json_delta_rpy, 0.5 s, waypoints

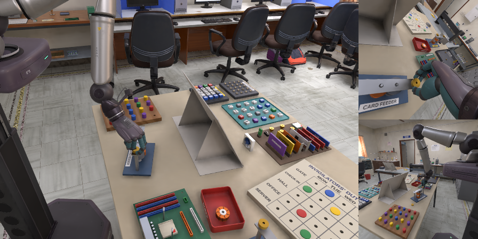R 459 -31 125, 0 0 -100, 86 -51 0, 18, tips 14 29 124, 24 63 125, 7 62 125, -10 43 56, -22 41 51. Camera 604 -728 749, 1 82 -57, 100 1 4

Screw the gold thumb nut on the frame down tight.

{"arm": {"position": {"x": 2.2, "y": 0.8, "z": 0.5}, "rotation": {"roll": 0.0, "pitch": 0.0, "yaw": -2.8}, "grip": 0.04, "thumb": {"thumb_x": 6.5, "thumb_y": 19.2, "thumb_z": -6.1}, "index": {"index_x": -2.0, "index_y": -8.4, "index_z": -2.6}, "middle": {"middle_x": -0.4, "middle_y": -6.4, "middle_z": -2.7}, "ring": {"ring_x": -0.1, "ring_y": 0.2, "ring_z": -0.3}, "little": {"little_x": 0.6, "little_y": -0.4, "little_z": 0.5}}}
